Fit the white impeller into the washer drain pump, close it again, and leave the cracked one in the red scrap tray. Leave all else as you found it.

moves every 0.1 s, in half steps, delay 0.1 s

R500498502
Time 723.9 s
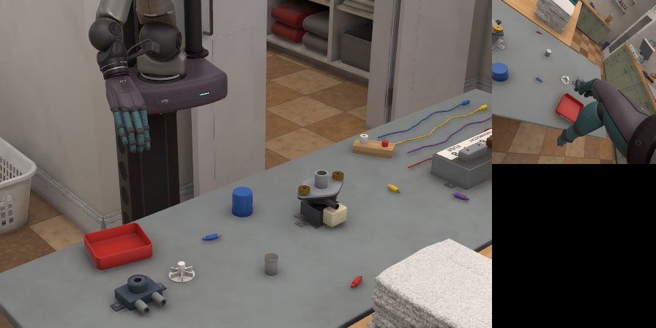C527 R441697672500600500546500411096t515488623i521606624m504606625r487607622l472604602e438598769

B505502500
B517507500
B532512500
R506502496 B540515500
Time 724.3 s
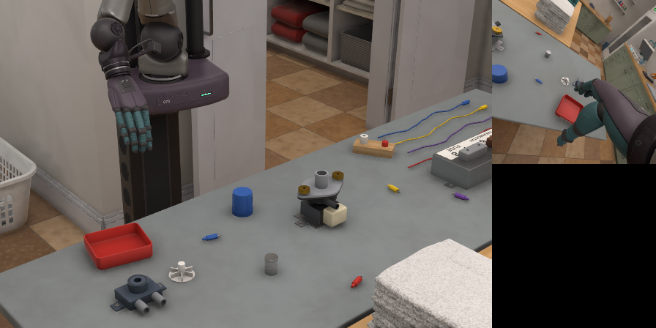C527 R446696668500600500546500411096t515488623i521606624m504606625r487607622l472604602e443598764

B537514500
B524509500
hold
hold
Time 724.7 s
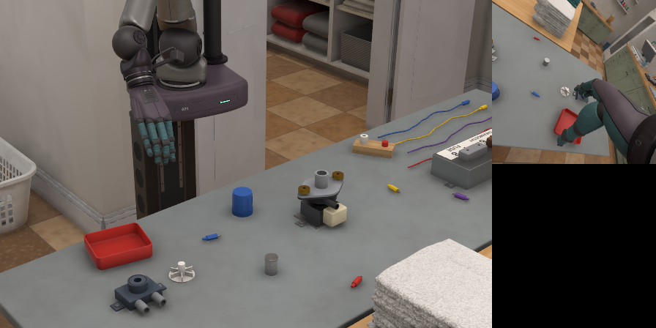C527 R456697659500600500546501411096t515488623i521606624m504606625r487607622l472604602e452598757

hold
hold
hold
hold
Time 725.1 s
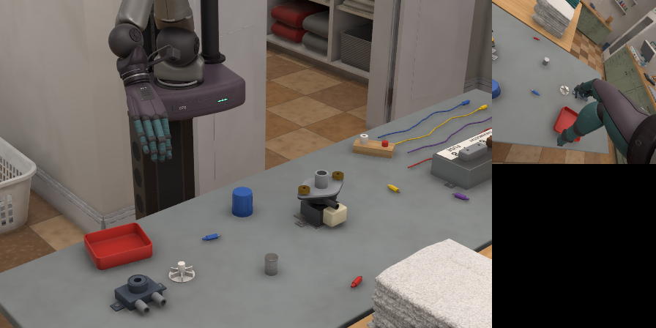C527 R455697660500600500546500411096t515488623i521606624m504606625r487607622l472604602e451598757

hold
R498498504
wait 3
R500502502
R500514502e500516500
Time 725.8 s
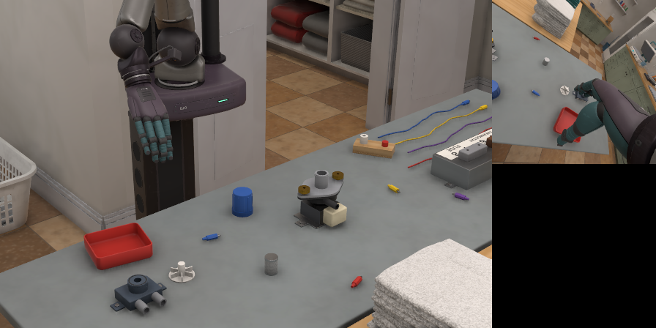C527 R455697660500600500546500411096t515488623i521606624m504606625r487607622l472604602e452598757

R500532502e500532500
R498544502e500546502
R498542502e500546502
R498528502e500532502
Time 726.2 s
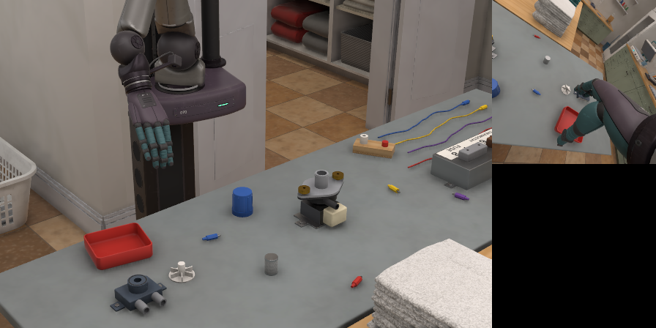C527 R455702660500600500546500411096t515488623i521606624m504606625r487607622l472604602e451605756

hold
hold
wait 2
Rr500498500
Ri501500500m501500500r500475500l501490505
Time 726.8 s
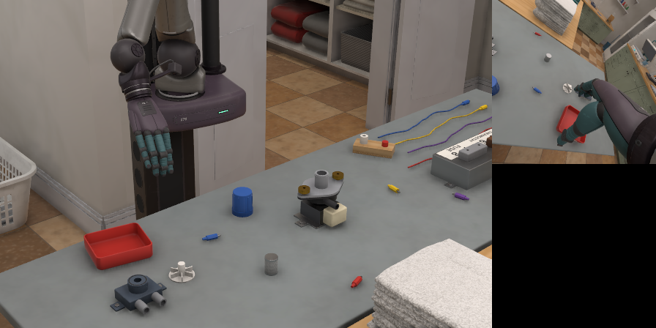C527 R455705660500600500546500411096t515488623i521606624m504606625r487607622l472604602e452607757

Ri502500500m502500500r501445484l504460505
Ri502500500r502441459l507438483
Rr502462446l506448457
Rr501487462l503476456
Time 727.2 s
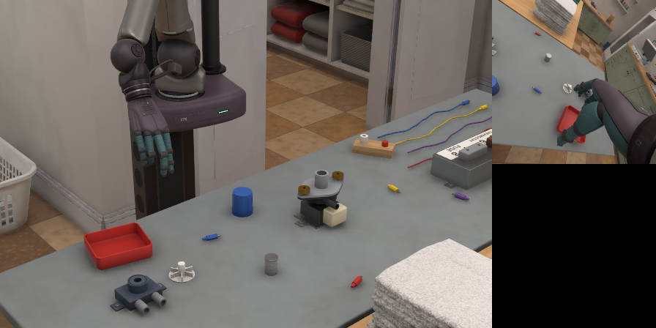C527 R455705660500600500546500411096t515488623i523605624m506606625r489545594l477550598e452607757

Rl500497473
Rr501500496l500500493
R502498502500502500500t500506501i501491501m500493500l501501496
R514496504500508500500t500512501i501485501m500488500
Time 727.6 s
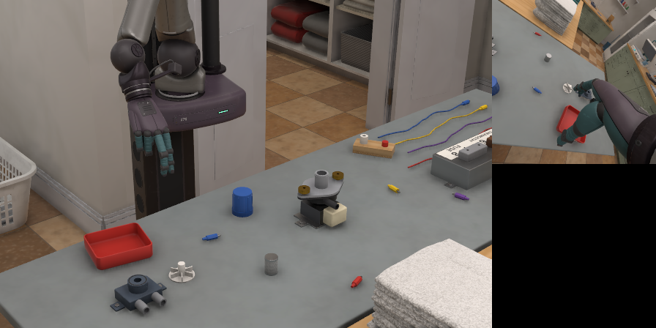C527 R455705660500600500546500411096t515488623i523606624m506606625r490540567l478538562e452607757

R530494505500518500500t500513501i500486501m500488500
R552492507500530500500t500513500i500489500m500488500
R570494508500538500500t500512500i500489500m500488500
R582494508500544500500t500513500i500490500m500488500
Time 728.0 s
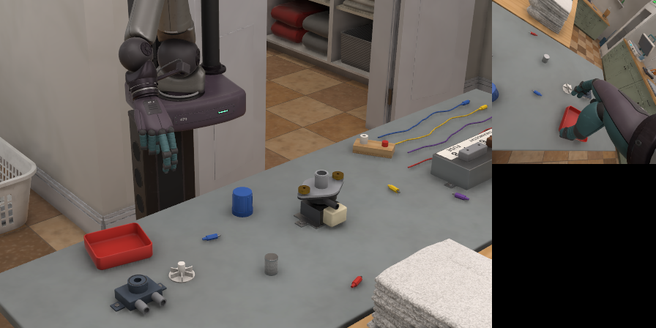C527 R460704661500600501535501406070t515504624i524587626m506591625r491540566l479539560e456605760

R586496510500546500500t500513500i500489500m501488500
R588496508498546500500t500511500i500495500m501488500
R588496508498546500500t500503500i500495500m500495500e568502518
R588498508498546500500t500502500i500496500m500496500e570506514
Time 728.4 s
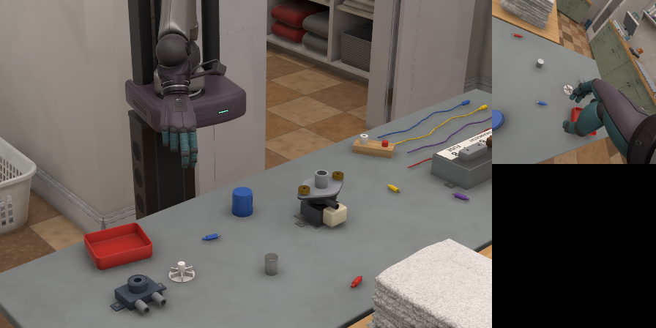C527 R475704662500600501510501400042t515518624i524576626m507575625r491540566l479539560e468605764

R588498508500548500500t500498500i500499500m500499500
R590498508500548500500t501512498i499494499m500493498r500500498l500500499
R592498508498548500500t500503500i500499500m500499500r499500500l500499500
R592498508498548500500t501513498i499492499m500494499r500500499l500500499
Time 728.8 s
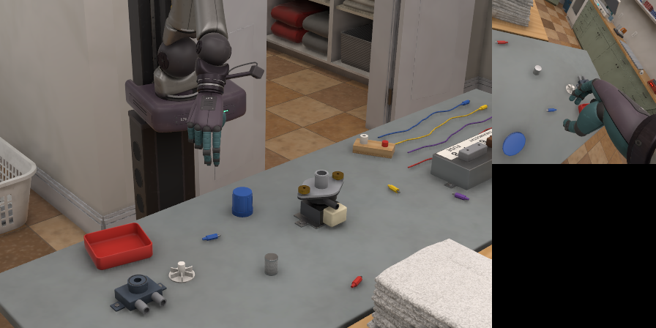C527 R488704663500600501485501401038t515520624i524573625m506572625r491540566l479539559e478606765

R590498510498548500500t499497501i500502500m500502501r500500501l500500501
R588498510500548500500
R588498508500548500500
R588500508500548500500t500497500
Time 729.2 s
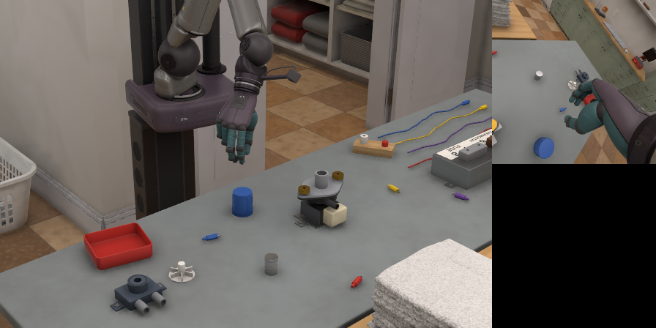C527 R504704664500600500458500409032t515524624i523571625m506571625r490540566l479539560e493611767

R586502508500546500500
R582506508500546498500
R580506508500546498500
R576510506500548500500
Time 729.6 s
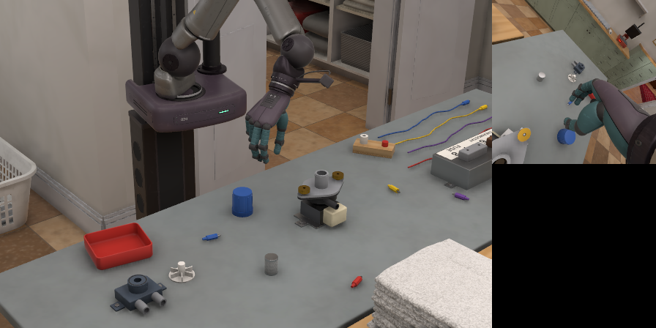C527 R520704665500600500435500424036t515521624i523573625m506572625r490540566l479539560e507620766

R574514506500546500500
R566522506500546500500
R556528507500544498500
R540532505500540498500
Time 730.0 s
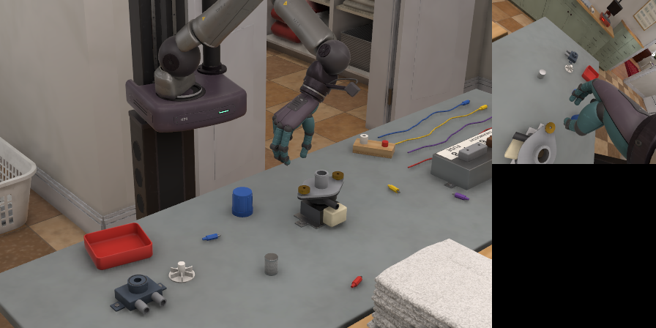C527 R534707666500600500414499448036t515521624i523573625m506572625r490540566l479539560e520633760

R524530503500532498500
R510520502502520500500
hold
R498502500
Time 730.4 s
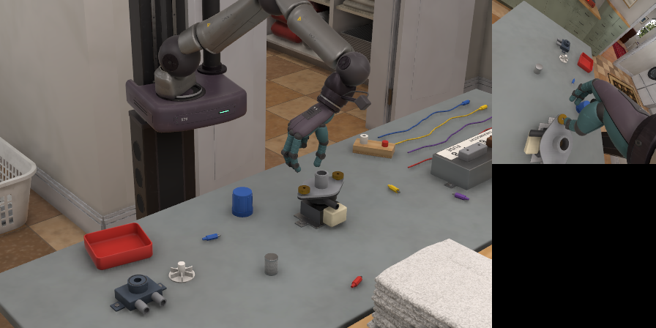C527 R539712667500600500407500464036t515521624i523573625m506572625r490540566l479539560e523640755

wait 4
R496498502
R494496502
hold
hold
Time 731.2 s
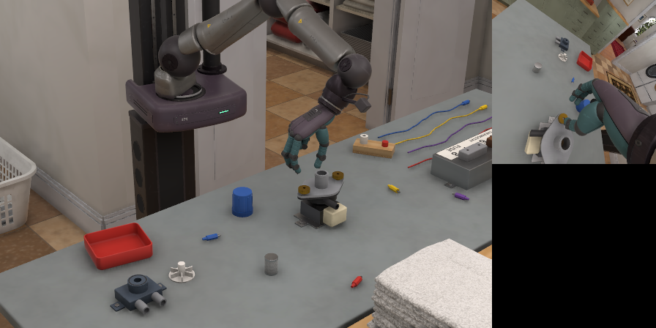C527 R539712667500600500406500465036t515521624i523573625m506572625r490540566l479539560e523640755

hold
R496514508
R494534516
R493562522
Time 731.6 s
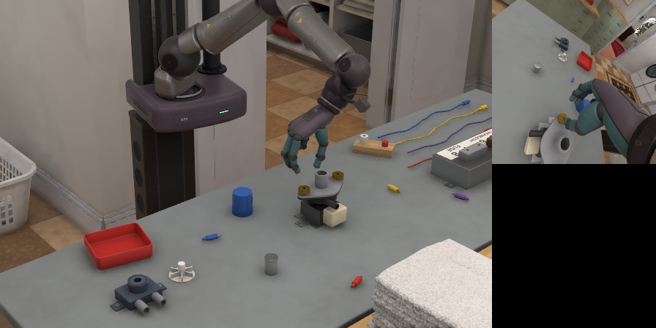C527 R538714668500600500406500465036t515521624i523573625m506572625r490540566l479539560e524640756

R493578524
R494576518498498498500
R496560510
R496536504
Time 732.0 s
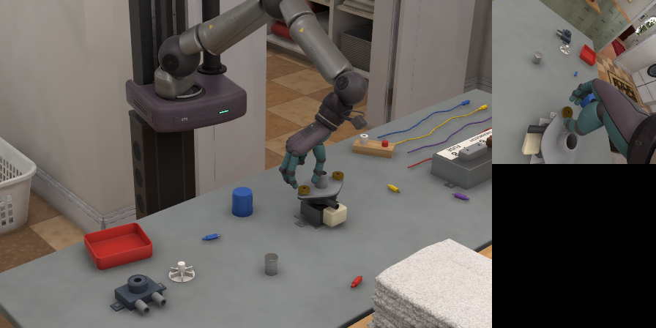C527 R538725670500600500407500464036t515521624i523573625m506572625r490540566l479539560e526642757

Rt500505500i500496500m500495500
hold
R498500500t500505500i500496500m500495500
Rt500504500i500496500m500495500
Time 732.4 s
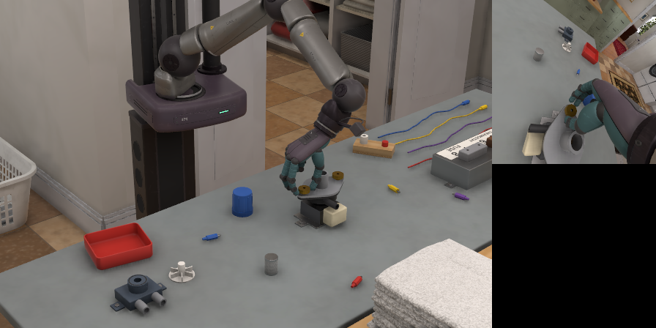C527 R538729671500600499407500464028t515525624i523569625m506567625r490540566l479539560e527643758

Rt500499500i500496500m500495500
Ri500496500m500495500
Ri500496500m500499500
Ri500496500
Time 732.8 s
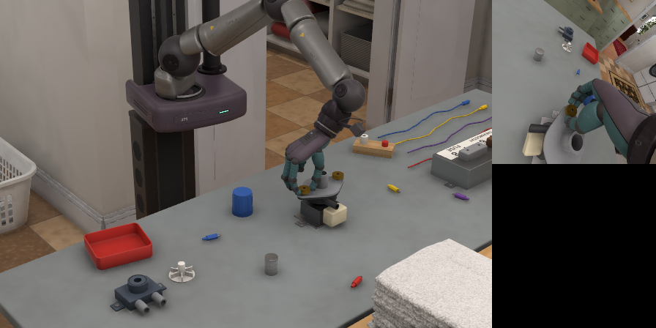C527 R538729671500600499407500464024t515524624i523564625m506564626r490540566l479539560e527643757

Ri500496500m500501499
R498498502500492500500t500501500i501500500m500498499
R498498502500476500500t501511498i500496499m500494498r500500498l500500498
R498498502500446500500t501517496i499493497m499491497r500500497
R498498502500410500500t501514497l501500497
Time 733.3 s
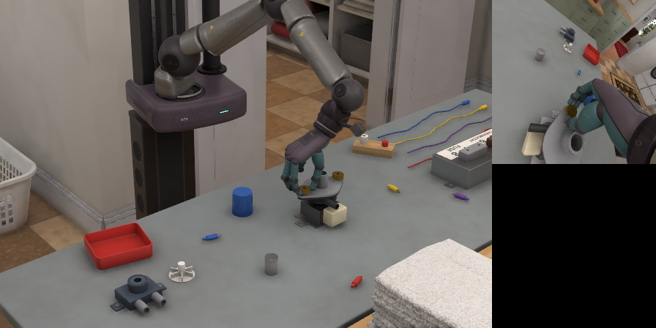C527 R538729670500600500409500460022t515526624i524563625m506563625r490540566l479539560e526642758

R496498500500382500500t501516496i498493498m500491497r500500497
R496498502498366500500t501518494i498492497m500491496r500500497l501501497
R496498502498378500500t500510498i499496499m500496499r500500499l500500499
R496498504498404500500t499500500i501500500m499500500r500500502l500500501
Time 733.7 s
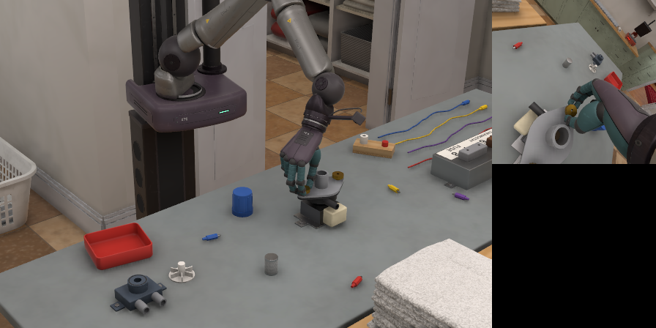C527 R538729670500600500448501415020t516527624i523562625m506562625r490540562l479540556e519630764

R496498494498440500500t499497500i501502500m500503500r500500502
R493500480500470500500t499496500i500504500m500505500
R489502472t499494500i500508500m500510500r500500501l500500501
R481502474t498495500m500508500r500500502l500500502
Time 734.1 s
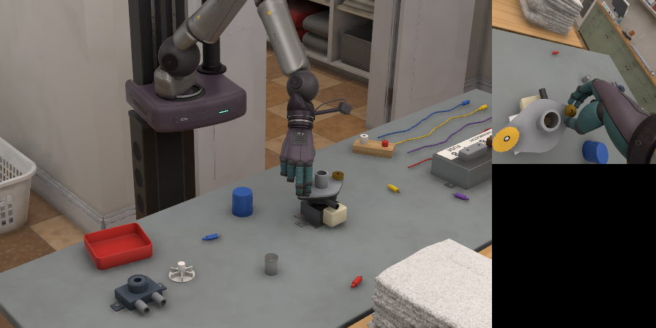C527 R538729669500600500491500400030t517521625i524565625m506566625r491540563l479540557e509623761

R475500479i500505500
R473498479t497504499m501501500
R479498475t497507499
R491498470t498510499
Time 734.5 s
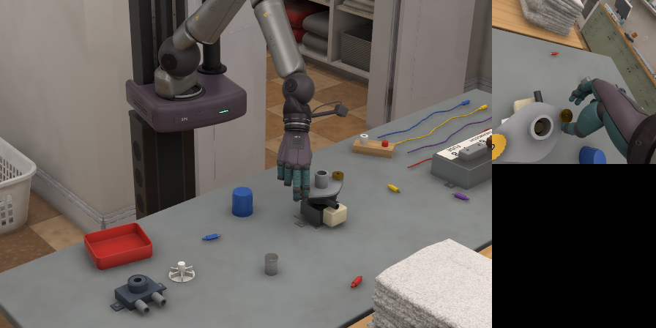C527 R536729666500600500492500400046t516511625i524572625m506572625r491540565l479539559e508623759

R503498470t500512499
R515498476t503513499
R524498485t506511499
R528498497t509508500
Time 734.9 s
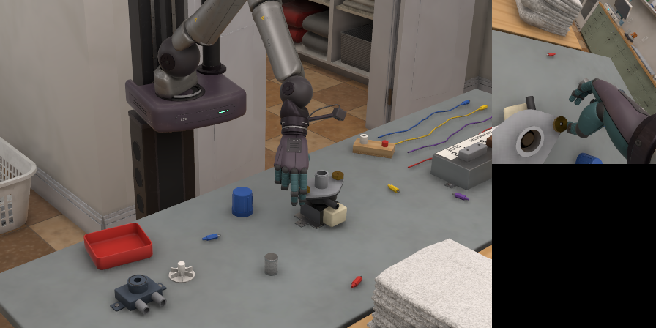C527 R535729661500600500492500400036t508521623i524572625m507572625r491540565l479539559e508625755

R526498509t509502501
R523500519t509497502
R513500528t507493502
R503502532t505489502
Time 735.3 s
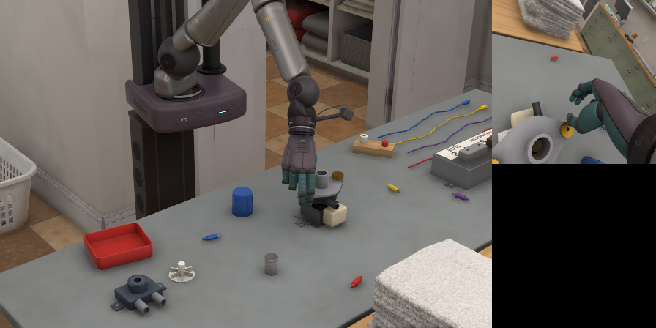C527 R540729662500600500492500400025t517532622i524572625m507572625r491540565l479539559e510625756

R491502530t501486502
R481502527500500500500t497484502
R470502517t493484502
R464502505t491488501
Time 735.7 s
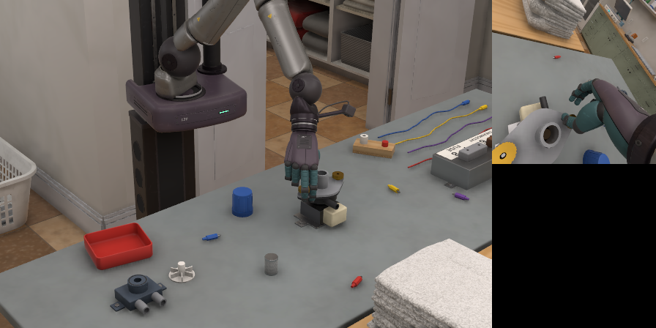C527 R540729666501600500492500400033t524524624i524572625m507572625r491540565l479539559e510624759

R466500493t489494500
R474498483t491500500
R485498476t494504500
R495498472t498506500
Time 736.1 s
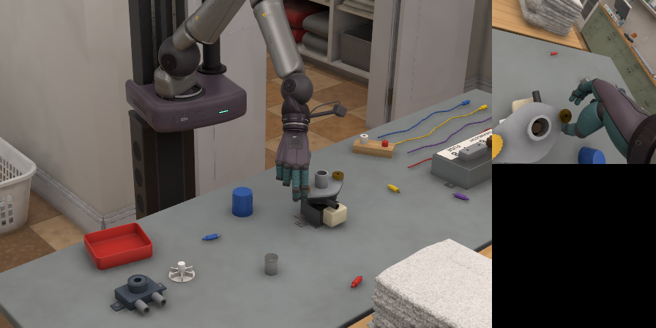C527 R535729666500600500492500400047t513510625i524572625m507572625r491540565l479539559e508623759

R505498476t501507500
R513498480t504508500
R522498487t506510500
R528498497t509510500
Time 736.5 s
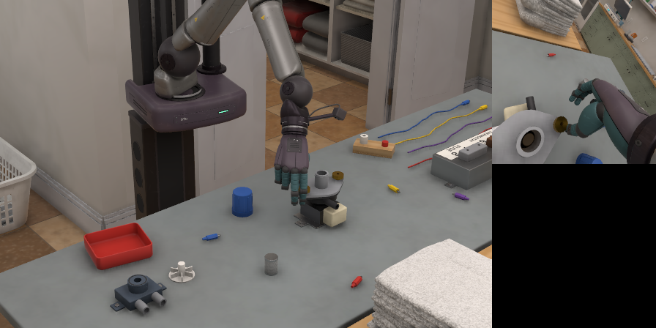C527 R535729661500600500492500400043t506514624i524572625m507572625r491540565l479539559e508625755

R530498507t512508500
R527498521t513503500
R517500530t512496501
R507502534t509491502
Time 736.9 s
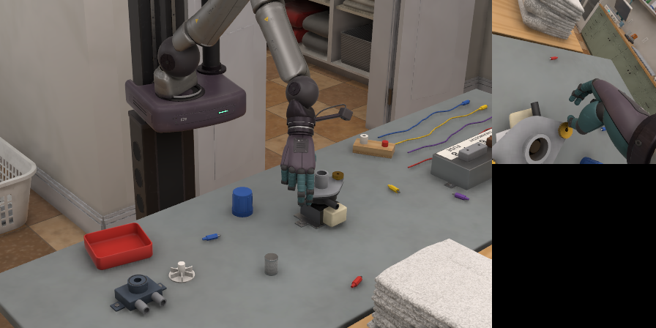C527 R539728661500600500492500400025t515532622i524572625m507572625r491540565l479539559e510625756

R493502532t504486502
R483502528t500484502
R472502519t495484502
R466502507t493487502
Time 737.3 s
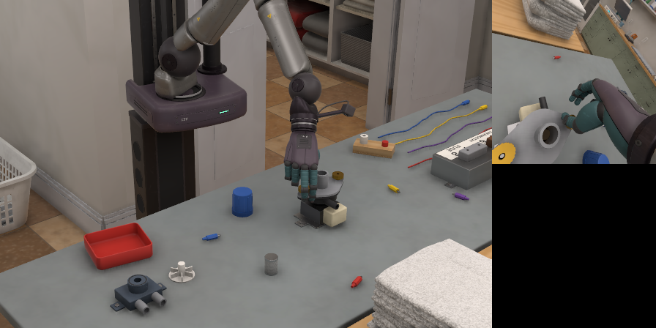C527 R540728666501600500492500400032t525525623i524572625m507572625r491540565l479539559e510624759

R468500495t491493501
R472500485t490499500
R483498476t491505499
R493498472t494508499
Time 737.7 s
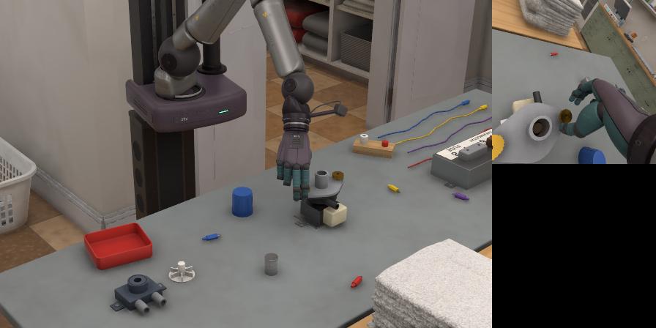C527 R535729665500600500492500400049t516508625i524572625m507572625r491540565l479539559e508623758

R503498474t497511500
R513498478t501512500
R522498487t505512500
R528498497t508510500
